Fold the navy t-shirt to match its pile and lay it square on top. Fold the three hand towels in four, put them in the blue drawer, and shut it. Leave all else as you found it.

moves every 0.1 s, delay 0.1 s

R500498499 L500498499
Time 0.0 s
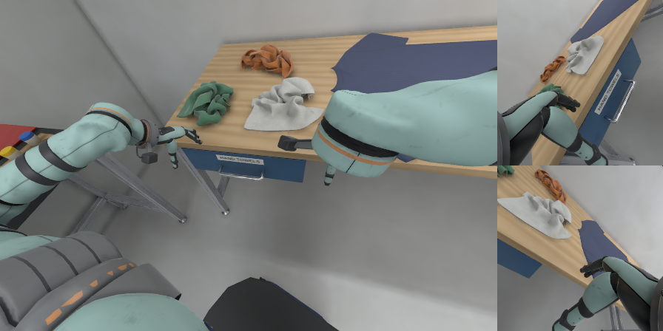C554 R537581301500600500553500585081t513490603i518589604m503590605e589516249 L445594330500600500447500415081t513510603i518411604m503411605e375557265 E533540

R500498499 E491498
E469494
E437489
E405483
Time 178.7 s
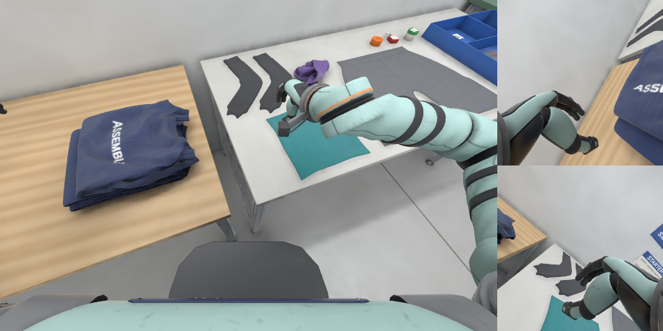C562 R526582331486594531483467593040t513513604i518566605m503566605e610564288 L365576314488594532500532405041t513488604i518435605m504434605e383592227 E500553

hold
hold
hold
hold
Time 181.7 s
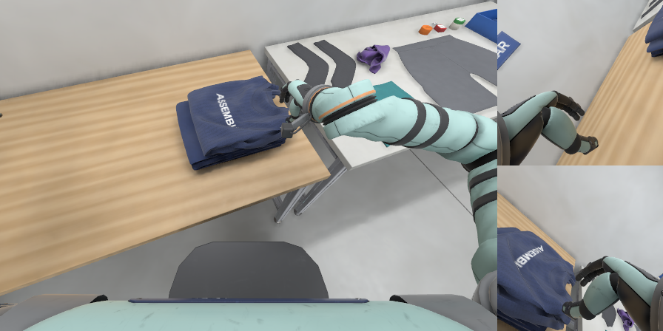C562 R528582331488594531483467593040t513513604i518566605m503566605e613564287 L364578314488594532500532405041t513488604i518435605m504434605e385592227 E500553

L505497500t500499500 B500500500
L507499501500502498500i500501500m500501500
L511501502499505496500t500492499i500505500m500502500
L520501505499508495500t500498500i500502500
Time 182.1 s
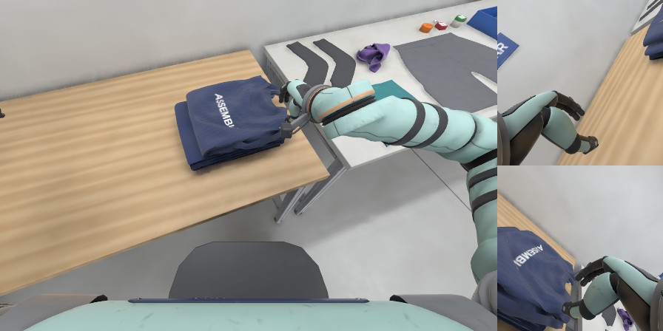C562 R527583331488594531483467593040t513513604i518566605m503566605e610564287 L365577314490594531499531405040t513487604i518435605m504435605e382592226 E500553

L529500508499510494500t500496500i500502500
L532500510499511493500t501486497i500509498m500505499e500500510
L532501510499512492500t500499500i500501500m500500501e501501512
L530503509499512492500t501490498i500506499m500504499e501501511
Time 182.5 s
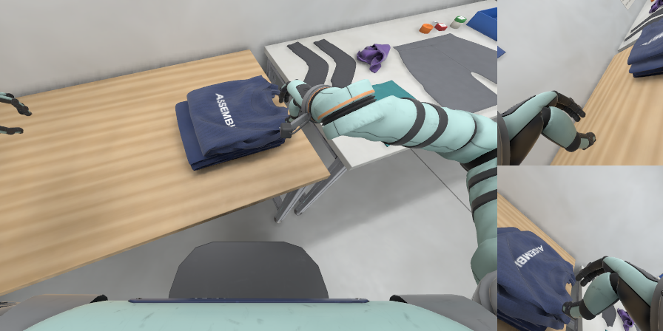C562 R528582331488594531483467593040t513513604i518566605m503566605e610564287 L378579318504595530487530406025t513477603i518442604m504438604e382591229 E500553

L528503509499511492500t499507502i500496502m500500501e502501511
L527504509498511492500i500497501e503501513
L527504508498512492500
L527504508499512493500
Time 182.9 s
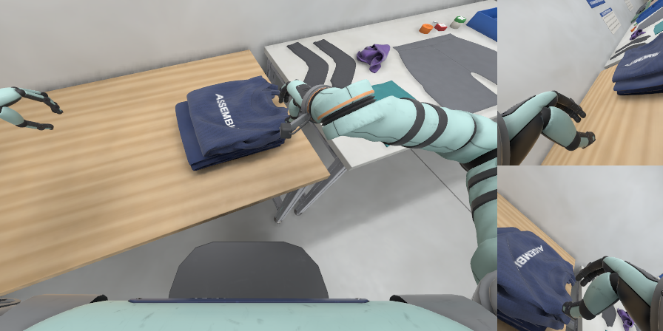C562 R528583331488594532483467593040t513513604i518566605m503566605e610564287 L391581322520595525474530408030t512481605i518439606m504438605e383591233 E500553

L526504509499511493500
L525504509499511492500
L524505509499511492500
L523505508502510494500e511510516
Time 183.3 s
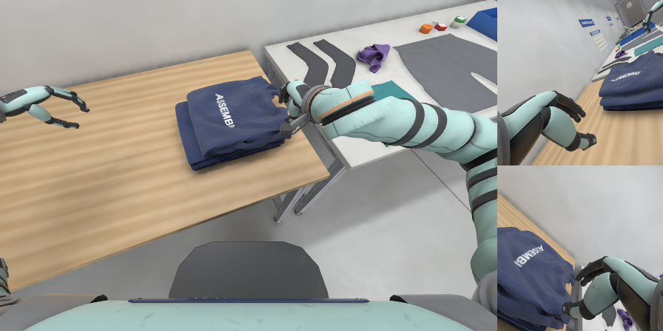C562 R527583331488594531483467593040t513513604i518566605m503566605e610564287 L402584327535592518462532413032t512483605i518439605m504438605e384592239 E500553

L522505507505509495500
L520506507508509495500
L519507506509509495500
L518508506509509495500
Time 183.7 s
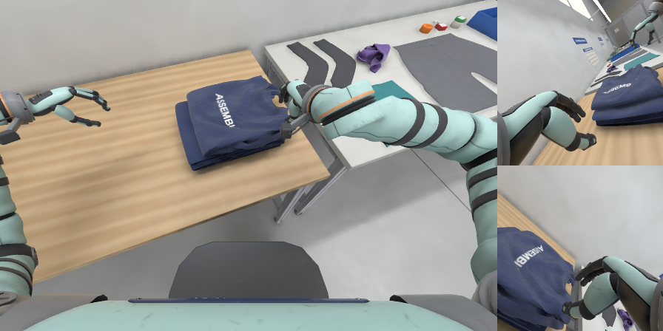C562 R527583331488594531483467593040t513513604i518566605m503566605e610564287 L411587330545587520453542422032t512483605i518439605m504438605e390597244 E500553

L517508506509509495500
L517509506509509495500
L517509506509508496500
L516510506509508496500
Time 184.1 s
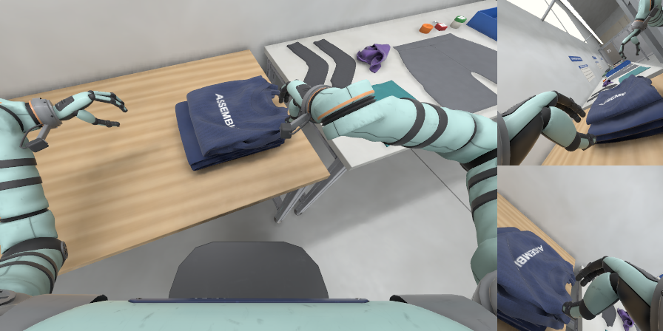C562 R527583331488594531483467593040t513513604i518566605m503566605e610564287 L419591334554580525447556436032t512483605i518439605m504438605e397603248 E500553

L516511506509509495500e521511512
L517511506510509495500
L518512507509509496500
L519512508509508496500
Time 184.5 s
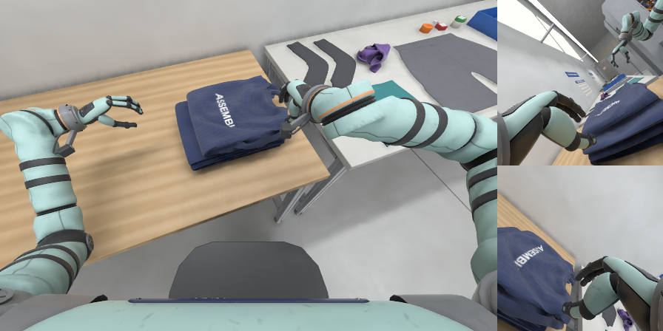C562 R527582331488594531483467593040t513513604i518566605m503566605e610564287 L427597337564572528444568452032t512483605i518439605m504438605e406608252 E500553

L520512508509508496500
L523514509509508496500
L526516510508506495500
L529517511507504495500
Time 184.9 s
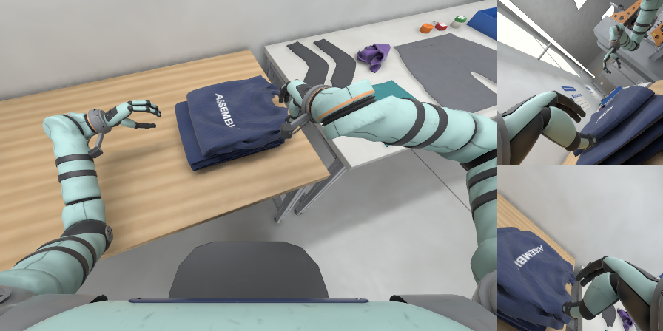C562 R527582331488594531483467593040t513513604i518566605m503566605e610564287 L437603341572563529444577469032t512483605i518439605m504438605e414610258 E500553

L529517510506503496500
L523513508505503497500
L517509506503502498500
L509504503
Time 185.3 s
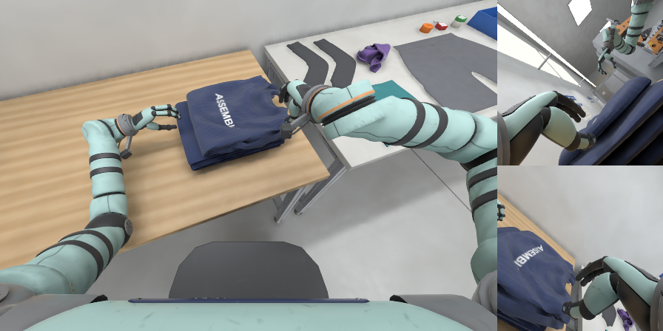C562 R527582331488594531483467593040t513513604i518566605m503566605e610564286 L448610346577556530448583479032t512483605i518439605m504438605e423612262 E500553

hold
hold
L500498499501500500500
hold
L501499499
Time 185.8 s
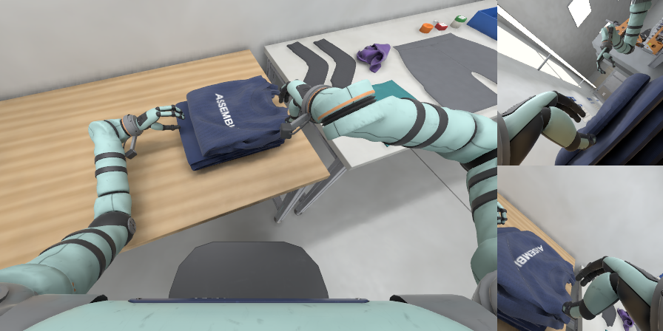C562 R527582331488594531483467593040t513513604i518566605m503566605e610564287 L449611346577556530448583480032t512483605i518439605m504438605e425612263 E500553

L503500500
L506501501
L508501502
L510502503
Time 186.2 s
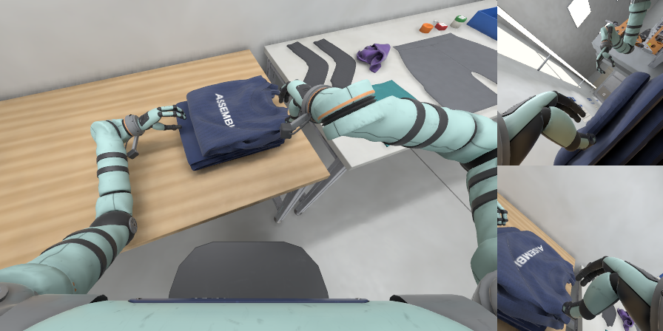C562 R527582331488594531483467593040t513513604i518566605m503566605e610564287 L450612347577556530448583480031t512482605i518439605m504438605e426612263 E500553

L511502503e511500505
L511501503t500503500
L511500503t500504500
L511500503t500505500
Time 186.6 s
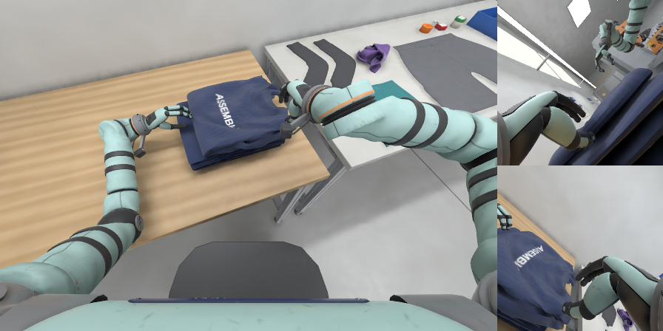C562 R527582331488594531483467593040t513513604i518566605m503566605e610564287 L455612349577556530448583480029t513480604i518439605m504438605e429612265 E500553

L511500503t500506500
L511500503e501499502
L511500504t500507501e499499502
L511500504e500499502
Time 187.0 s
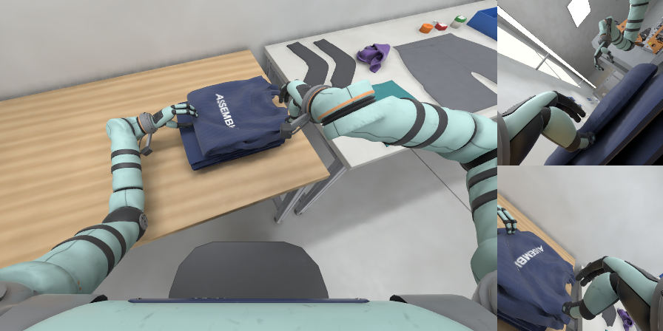C562 R527582331488594531483467593040t513513604i518566605m503566605e610564287 L459613350577556530448583480029t513480604i518439605m504438605e431612266 E500553

L511500503t500508501e501499502
L510500503e501498502
L509500502e500498502
L506500501t500508501e499499501
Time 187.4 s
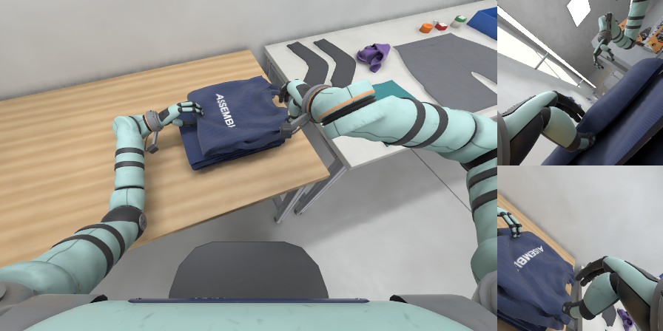C562 R527582331488594532483467593040t513513604i518566605m503566605e610564287 L463612352577556530448583480030t513481604i518439605m504438605e431612266 E500553

hold
hold
Lt500508501
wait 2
L502499500t500498500i500505500m500505500
L502497500t500496500
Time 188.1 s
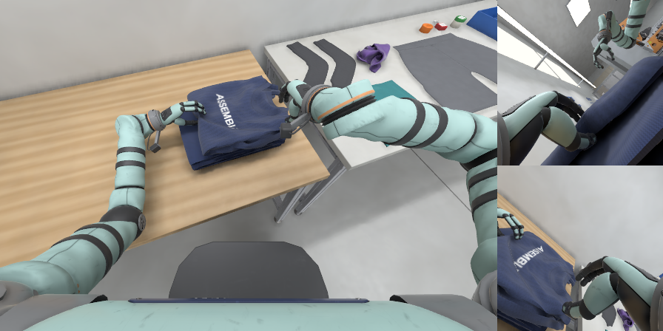C562 R527582331488594531483467593040t513513604i518566605m503566605e610564287 L465612353577556530448583480031t513482605i518439605m504438605e430611267 E500553

L502497500t500495500i500506500m500506500
L501497499t500495500i500506500m500506500
Lt499495500i500506500m500506500
Lt499495500i500506500m500506500
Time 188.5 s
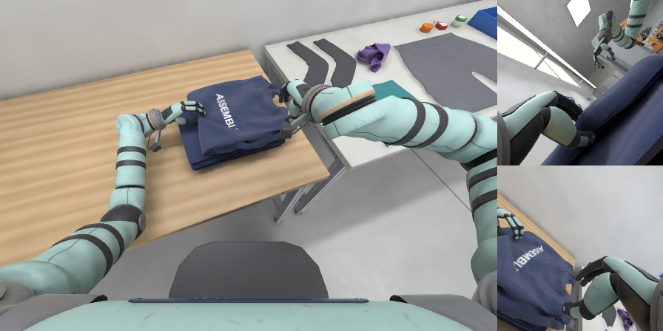C562 R527582331488594531483467593040t513513604i518566605m503566605e610564286 L465612353577556530448583480021t513478605i518445606m504445606e430611266 E500553

Lt500495500i500506500m500506500
Lt500495500i500506500m500506500
Lt500495500i500506500m500506500
Lt500494500i500507500m500506500
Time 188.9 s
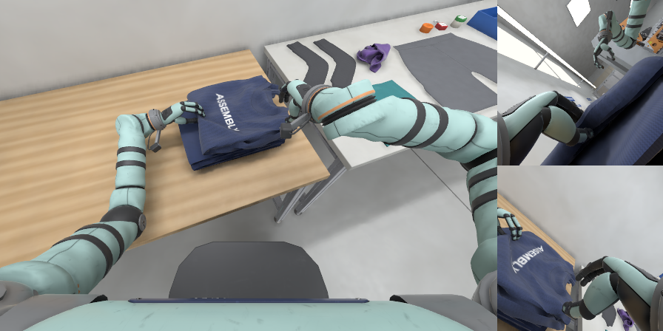C562 R527582331488594531483467593040t513513604i518566605m503566605e610564287 L465612353577556530448583480009t513473605i518452606m504452606e430611266 E500553

Lt500493499i500507498m500506499
Lt500492499i500508498m500507499
Lt501490497m500504498
Lt502477492i498513495m500508496
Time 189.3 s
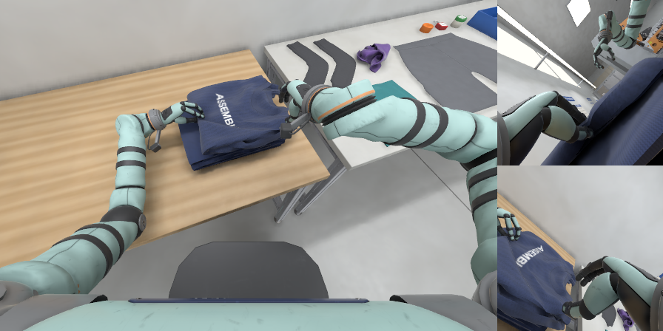C562 R527582331488594531483467593040t513513604i518566605m503566605e610564287 L465612353577556530448583480004t512473606i518457606m504457607e430611266 E500553

Lt504466484i497521489m501511493
Lt504463482i497523488m501513493
Lt505464482
hold
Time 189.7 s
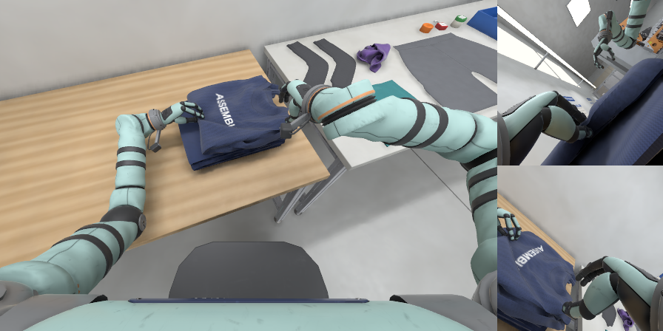C562 R527582331488594531483467593040t513513604i518566605m503566605e610564287 L465612353577556530448583480002t512471606i518457606m503457606e430611266 E500553

hold
hold
hold
L499499499
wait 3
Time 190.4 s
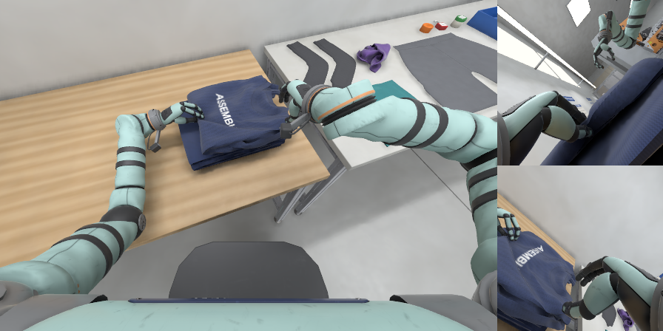C562 R527582331488594531483467593040t513513604i518566605m503566605e610564286 L465612353577556530448583480002t512471606i518457606m504457606e430611266 E500553

L499498498
L497498497
L495498496
L494498495
L494499494
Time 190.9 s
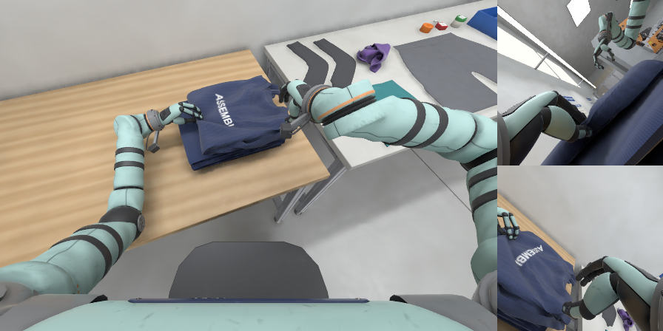C562 R527582331488594531483467593040t513513604i518566605m503566605e610564286 L464612352577556530448583480002t512471606i518457606m504457607e429612266 E500553

L494499494
L494499495
L494498495
L494498495
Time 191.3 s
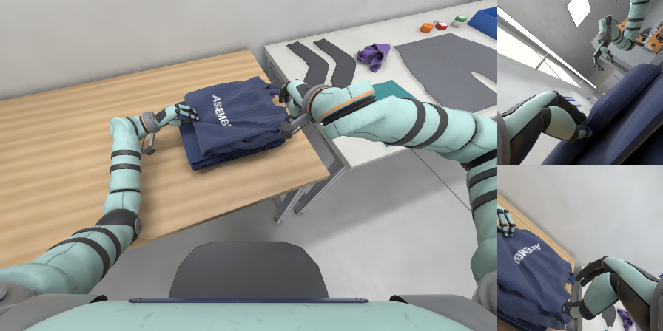C562 R527582331488594531483467593040t513513604i518566605m503566605e610564286 L461612350577556530448583480002t512471606i518457606m504457607e428612264 E500553

L494498495
L495499495
L496499496
hold
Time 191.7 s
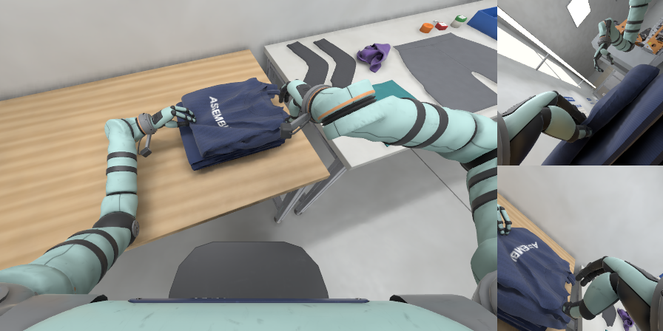C562 R527582331488594531483467593040t513513604i518566605m503566605e610564286 L459612348577556530448583480002t512471606i518457606m504457607e426613262 E500553

hold
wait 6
L499497498
L498495497
L496494497
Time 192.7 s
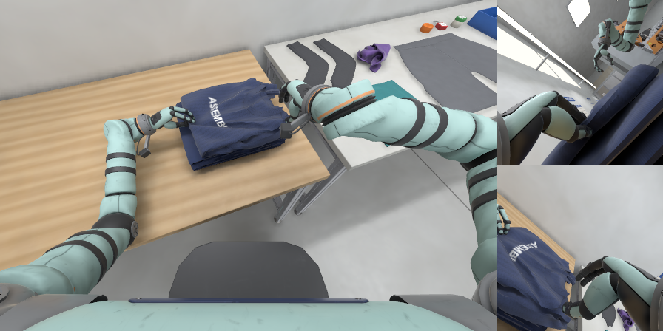C562 R527582331488594531483467593040t513513604i518566605m503566605e610564286 L458612348577556530448583480002t512471606i518457606m504457607e426613262 E500553

L495493496
L495494496
L494496496
L493498495
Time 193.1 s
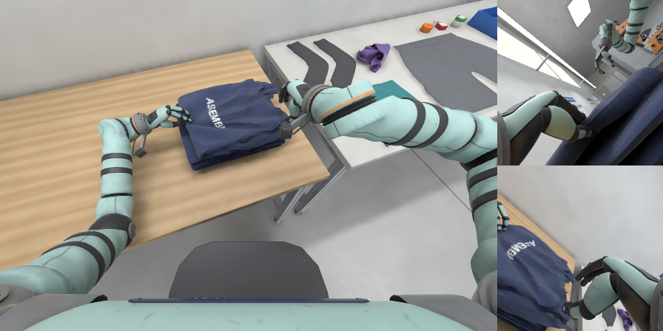C562 R527582331488594531483467593040t513513604i518566605m503566605e610564286 L456610347577556530448583480002t512471606i518457606m504457607e424613261 E500553

L493499495
L493501496
L494502496
L496502497
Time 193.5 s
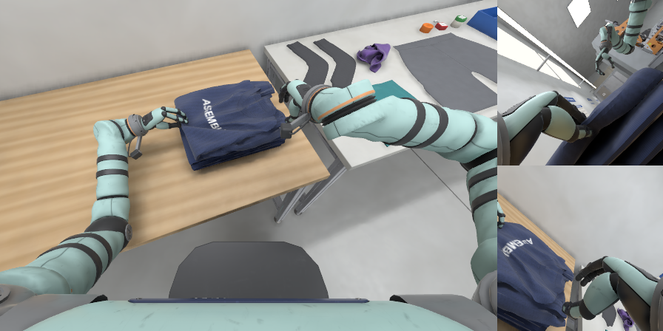C562 R527582331488594531483467593040t513513604i518566605m503566605e610564286 L453610345577556530448583480002t512471606i518457606m504457607e423613260 E500553

L497501498
hold
hold
L500499499
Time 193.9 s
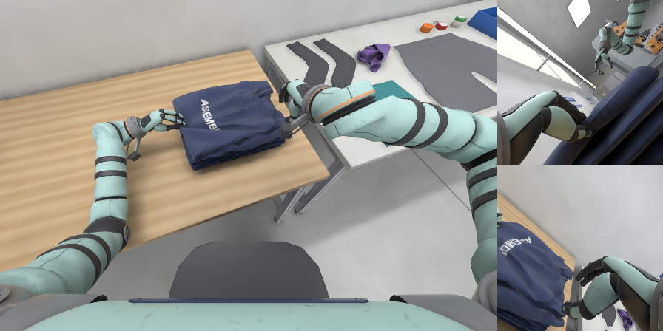C562 R527582331488594531483467593040t513513604i518566605m503566605e610564287 L452611345577556530448583480002t512471606i518457606m504457607e422613260 E500553

hold
hold
L498499498
L497500496
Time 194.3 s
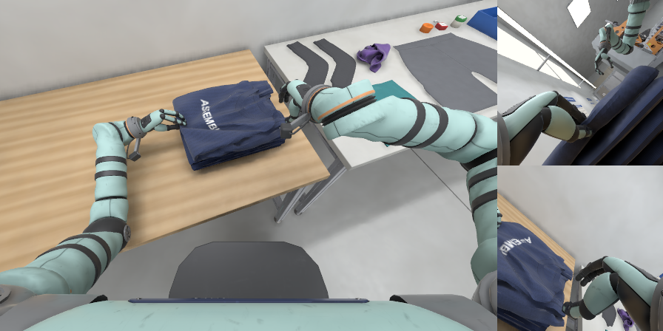C562 R527582331488594531483467593040t513513604i518566605m503566605e610564286 L452611345577556530448583480002t512471606i518457606m504457607e422613260 E500553

L497501496
L497500497
L498500497
L499499498
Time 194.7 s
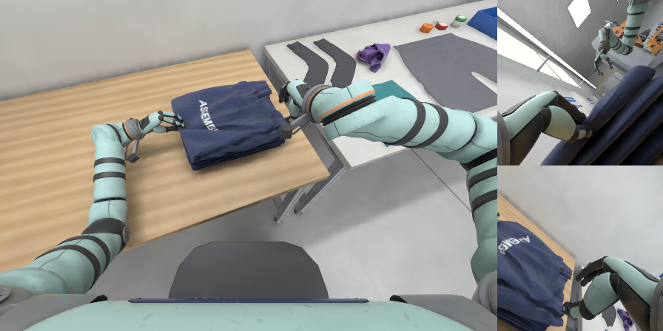C562 R527582331488594531483467593040t513513604i518566605m503566605e610564287 L451612344577556530448583480002t512471606i518457606m504457607e422613259 E500553

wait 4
Lt503474488i498514493m500506495
Lt501494497i500497499m499492500
Lt500508499i499486500m499487499
Lt500511499i498484499m500484499
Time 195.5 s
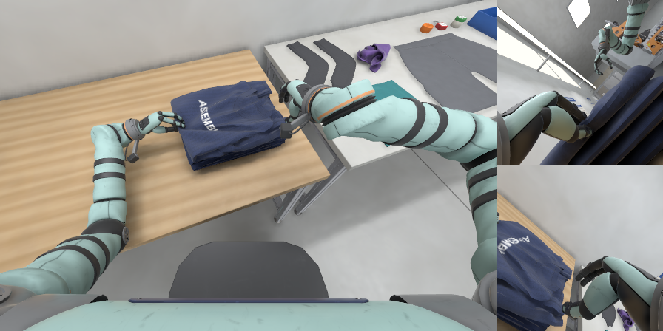C562 R527582331488594531483467593040t513513604i518566605m503566605e610564287 L451612344577556530448583480003t513471605i520456606m504455606e421613259 E500553

Lt500513500i498484499
Lt500507500i500493500m500494500
Lt500503500i500498500m500499500
L500499499
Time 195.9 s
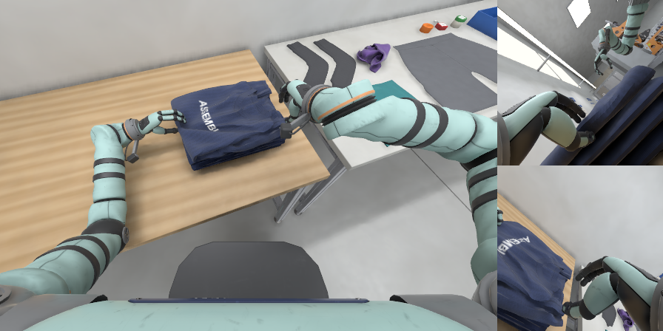C562 R527582331488594531483467593040t513513604i518566605m503566605e610564287 L451612344577556530448583480028t513479604i517439605m504440605e421613259 E500553

L499499499t500503501i500501500
Li500501500
L499498498
L499498498
Lt500503500
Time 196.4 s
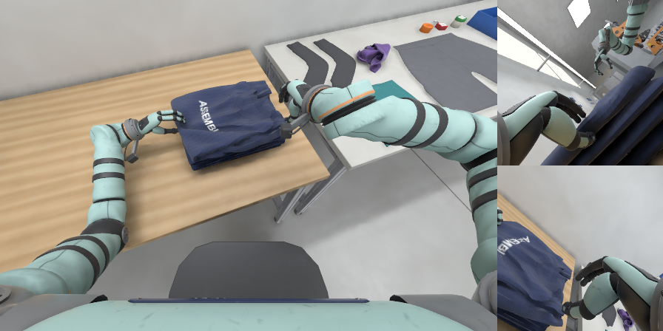C562 R527582331488594531483467593040t513513604i518566605m503566605e610564287 L450612343577556530448583480028t513480605i518440605m503440605e421613258 E500553

L499498499
hold
Lt500499500
hold
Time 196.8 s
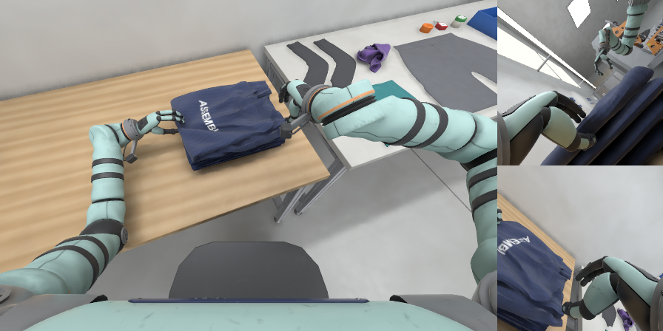C562 R527582331488594531483467593040t513513604i518566605m503566605e610564287 L450612343577556530448583480030t513483605i518440605m503440605e421613258 E500553

hold
L494498496
L486498494
L479497491
L475495490499499501500
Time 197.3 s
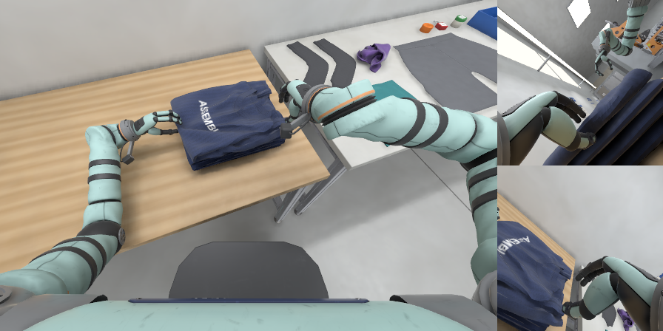C562 R527582331488594531483467593040t513513604i518566605m503566605e610564286 L447612342577556530448583480029t513481605i518440605m503440605e419613257 E500553

L477492491496498503500
L480490492494496506500
L483487493492495507500
L485485494491495508500
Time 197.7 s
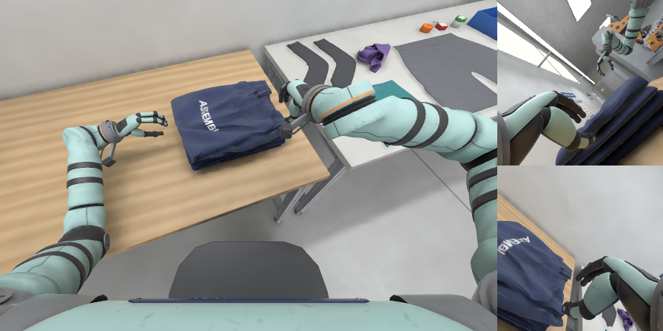C562 R527582331488594531483467593040t513513604i518566605m503566605e610564287 L437610339573561530445579474029t513481605i518440605m503440605e412611254 E500553

L487482495491495508500e485492496
L489481495491495508500e485491497
L490481496492495508500e482488498
L491482497492494507500
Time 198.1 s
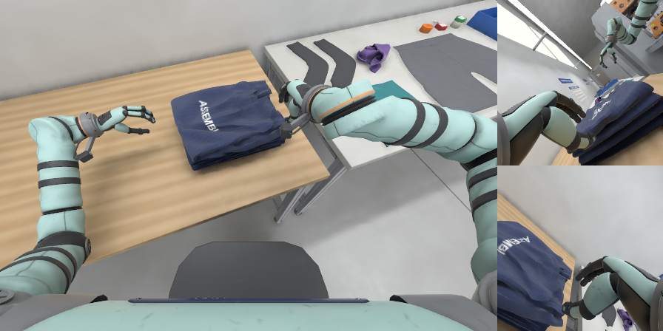C562 R527582331488594531483467593040t513513604i518566605m503566605e610564287 L430603336563573526438567459029t513481605i518440605m503440605e404607251 E500553

L493483498492494507500
L494483498494493507500
L494484498496491508500
L495485498497490508500
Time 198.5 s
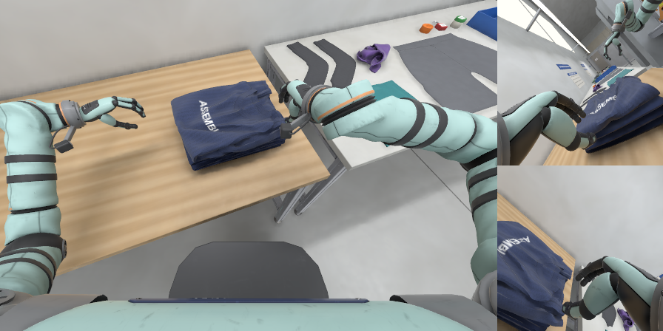C562 R527583331488594531483467593040t513513604i518566605m503566605e610564287 L426597336551583522436554445029t513481605i518440605m503440605e396602249 E500553

L496486498497490507500
L496486498498490507500
L496486499498490508500
L497487500497490508500
